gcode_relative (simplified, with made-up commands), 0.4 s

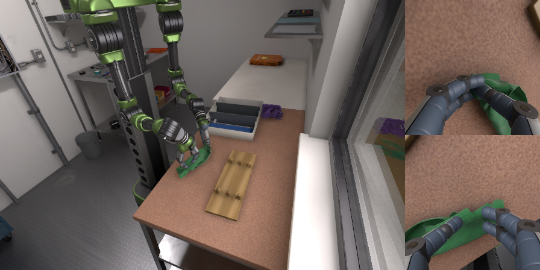R 479 -241 76, 0 -1 -100, -42 -91 1, 26, tips 0 -22 145, 12 21 147, -12 21 147. L 437 -12 31, 29 -19 -94, 72 -61 34, 0, tips 0 9 142, 12 7 142, -12 -1 146. Base. Camera 996 -829 768, -48 67 -57, 84 54 -6

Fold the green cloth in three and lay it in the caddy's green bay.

T1 G91 G1 X-21.9 Y-22.9 Z-0.4 A-0.5 B0.3 C-11.5 S25.7
